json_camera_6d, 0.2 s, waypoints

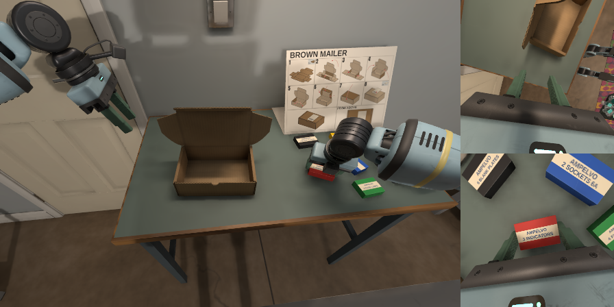R 299 51 617, 13 41 90, 93 26 -25, 76. L -254 -81 469, 31 61 73, 20 71 -68, 45. Base. Head -6 47. Camera 505, 0 -68 -73
{"right": {"position": [0.299, 0.051, 0.617], "rotation": [0.339, -0.873, 0.352, 0.932, 0.261, -0.250], "gripper": 0.076}, "left": {"position": [-0.254, -0.081, 0.469], "rotation": [0.929, -0.357, -0.099, 0.201, 0.710, -0.675], "gripper": 0.045}, "base": [0.000, 0.000, 0.000], "head": [-0.108, 0.820]}

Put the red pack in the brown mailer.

{"right": {"position": [0.298, 0.021, 0.586], "rotation": [0.323, -0.877, 0.356, 0.939, 0.249, -0.238], "gripper": 0.071}, "left": {"position": [-0.254, -0.081, 0.469], "rotation": [0.929, -0.357, -0.099, 0.201, 0.710, -0.675], "gripper": 0.045}, "base": [0.000, 0.000, 0.000], "head": [-0.107, 0.820]}
